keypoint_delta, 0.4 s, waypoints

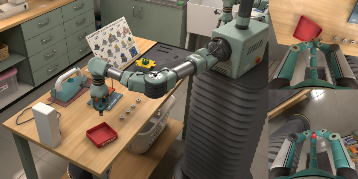R 601 834 1877, 0 100 0, 100 0 8, 9, tips 0 -11 146, 13 7 146, -11 6 147. L -166 896 1131, 0 100 0, -19 0 98, 1, tips 0 11 146, 6 -3 145, -7 -4 145. Base. Camera 1060, 0 57 82, 100 0 0

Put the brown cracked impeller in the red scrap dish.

R500500501510501500492500498t501505497i490494495m507497497 L500588468501501495500500504t500492497i496505497m505506496 B500500500
